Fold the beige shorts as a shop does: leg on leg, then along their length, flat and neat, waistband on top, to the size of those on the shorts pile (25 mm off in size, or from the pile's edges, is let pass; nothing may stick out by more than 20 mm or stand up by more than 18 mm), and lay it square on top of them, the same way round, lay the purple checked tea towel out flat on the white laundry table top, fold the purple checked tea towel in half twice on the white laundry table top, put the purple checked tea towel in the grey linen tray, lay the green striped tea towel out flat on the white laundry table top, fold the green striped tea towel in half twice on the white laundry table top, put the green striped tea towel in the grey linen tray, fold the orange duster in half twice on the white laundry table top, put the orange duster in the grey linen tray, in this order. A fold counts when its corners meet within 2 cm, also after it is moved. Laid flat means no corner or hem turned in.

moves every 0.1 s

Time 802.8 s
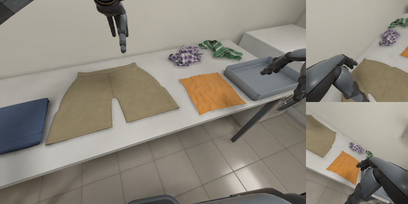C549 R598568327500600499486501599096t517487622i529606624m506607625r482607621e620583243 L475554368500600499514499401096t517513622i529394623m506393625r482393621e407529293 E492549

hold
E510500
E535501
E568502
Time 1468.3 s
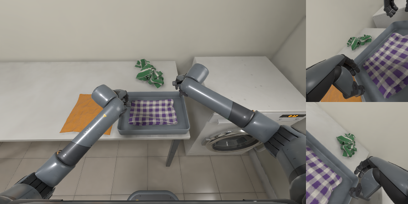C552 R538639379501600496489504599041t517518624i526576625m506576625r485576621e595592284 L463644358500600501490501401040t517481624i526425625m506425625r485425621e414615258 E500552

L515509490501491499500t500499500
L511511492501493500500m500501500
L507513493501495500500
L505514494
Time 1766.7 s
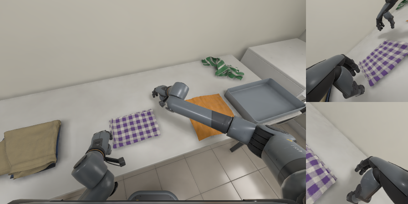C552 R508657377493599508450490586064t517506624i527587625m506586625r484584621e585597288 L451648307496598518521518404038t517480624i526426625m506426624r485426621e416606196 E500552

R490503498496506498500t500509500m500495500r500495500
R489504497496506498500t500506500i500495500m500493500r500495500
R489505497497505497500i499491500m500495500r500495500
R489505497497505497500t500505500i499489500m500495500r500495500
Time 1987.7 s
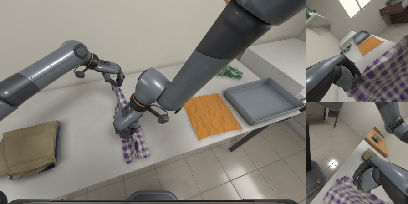C552 R481613304509600503406509468000t516545621i524558624m506557623r487554621e542491289 L458612368507600502406508468000t517456621i524443624m506443624r487447621e389570284 E500552

R503486500501500496500e486486479 L503486501501501496500
R506487502501500495500e485486477 L506487502502501495500
R509488503502500494500 L510487504502500494500
R513488504503500493500e490488479 L515488505502500493500
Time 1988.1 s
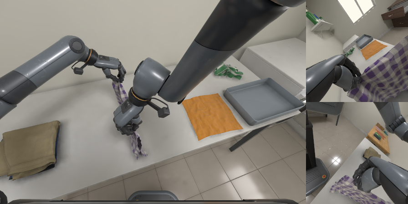C552 R484607306517598505407517469000t516545621i524558624m506557623r487554621e536484279 L462607369515599505406516469000t517456621i524443624m506443624r487447621e389570284 E500552

R517488505502500493500e500491486 L518488506502500493500
R520489506501500493500e523495501 L522489507502500493500
R523490508502500493500e540500513 L524490508503500493500
R526491510502501493500e541502513 L526491509503500493500
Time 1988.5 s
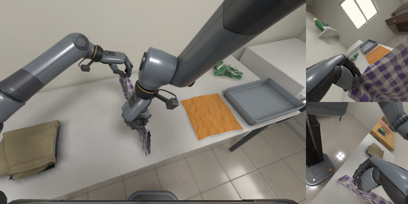C552 R493602309527596509409528470000t516545621i524558624m506557624r487554621e545482278 L471602372526596509409527470000t517456621i524443624m506443624r487447621e392572286 E500552

R526492509502501493500e533503508 L526493509502500493500
R525494507502500493500e526503505 L525494508502500493500
R524495507502500492500e521502503 L523494507503500493500
R523496508502500492500e516502502 L523496507503500493500
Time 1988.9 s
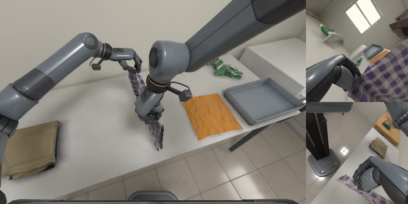C552 R505600312537592511412538472000t516545621i524558624m506557624r487554621e557483281 L483599376536593512412538471000t517456621i524443624m506443624r487447621e397575291 E500552

R522498508503500493500e513502501 L522499507502500493500
R522500507502500493500e511502501 L521501507502500494500
R521501506502500493500e510503502 L521501507503500494500
R520501506502500494500e510503502 L521501506503500494500
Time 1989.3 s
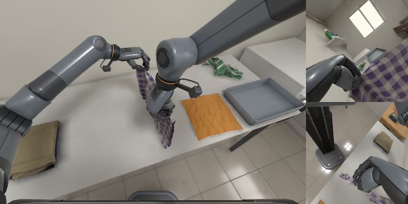C552 R515600315546588515416548473000t516545621i524558624m506557624r487554621e563485281 L492599379545588515416547473000t517456621i524443624m506443624r487447621e402579293 E500552

R520500506502500494500e509502501 L521501506502500494500
R520501507502500494500e509503502 L521501507502500494500
R521501507502500494500e509504502 L521501507502500494500
R521502507502500493500e509504502 L521502507502500494500
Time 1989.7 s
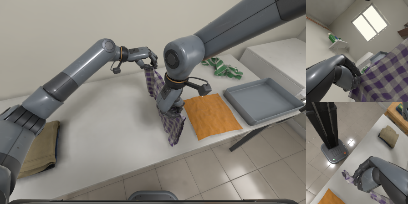C552 R524600319553583517421556475000t516545621i524558624m506557624r487554621e568486282 L502599382553583517421555474000t517456621i524443624m506443624r487447621e409582296 E500552

R521503507502500493500e508504502 L522503507502500494500
R521503507502500494500e508504503 L521503507502500494500
R521504507502500494500e509504503 L521504506502500494500
R522505506502500494500e508505503 L522505506503500494500
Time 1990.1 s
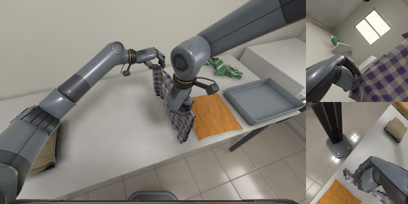C552 R534601322561577520427564476000t516546621i524558624m506557624r487554621e572488284 L512601385560578519426563476000t517456621i524443624m506443624r487447621e416586298 E500552

R521506506501500494500e508506504 L522506507502500494500
R519506506501500494500e508507505 L520506506502500494500
R517505506502500495500e508507504 L517506505502500495500
R513504504501500496500e507506503 L512505504501500497500
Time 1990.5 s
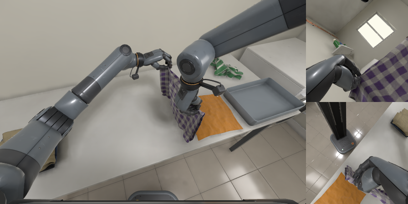C552 R543604324567572521432570478000t516546621i524558624m506558624r487554621e575491285 L520603388566572521431569478000t517456621i524442624m506443624r487447621e425589299 E500552

R508503502501500498500e505504503 L508503502501500498500
R504502501e503502502 L504501501
Re500501501
hold
